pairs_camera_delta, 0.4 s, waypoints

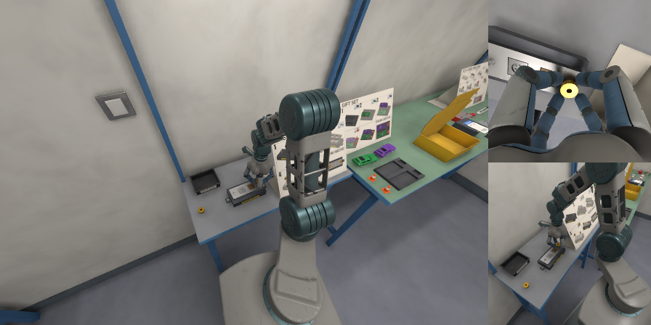R 69 84 858, 0 67 74, 100 1 -1, 34, tips 0 -27 158, 26 0 157, 0 26 157, -26 0 157. Base. Camera 760, 0 -67 -74

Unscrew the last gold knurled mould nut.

position x=-1 y=+1 z=+0 rotation rx=-0.1 ry=+20.6 rz=+22.7 grip=+1 thumb thumb_x=+0 thumb_y=+0 thumb_z=+0 index index_x=+0 index_y=+0 index_z=+0 middle middle_x=+0 middle_y=+0 middle_z=+0 ring ring_x=+0 ring_y=+0 ring_z=+0 | base forward=+0 left=+0 turn_left=+0.0
